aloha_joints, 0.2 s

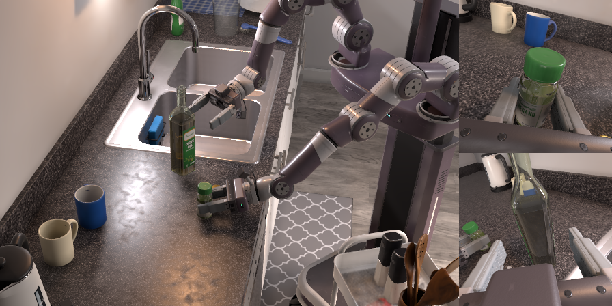R joints 15 25 53 87 -26 -60 7, 598 -245 159, 95 14 -27, 14 -99 -1, 94. L joints -11 79 40 13 144 34 26, 741 -22 45, 84 -50 -23, -52 -86 0, 45. Torso joints 821. Camera 1500 1155 1189, -48 -67 -57, -82 57 2
[-0.198, 1.384, 0.692, 0.231, 2.513, 0.590, 0.459, 0.47, 0.261, 0.439, 0.921, 1.516, -0.454, -1.055, 0.128, 1.00, 0.821]

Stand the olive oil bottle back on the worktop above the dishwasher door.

[-0.198, 1.388, 0.690, 0.229, 2.515, 0.592, 0.457, 0.85, 0.261, 0.437, 0.922, 1.518, -0.453, -1.056, 0.128, 1.00, 0.821]
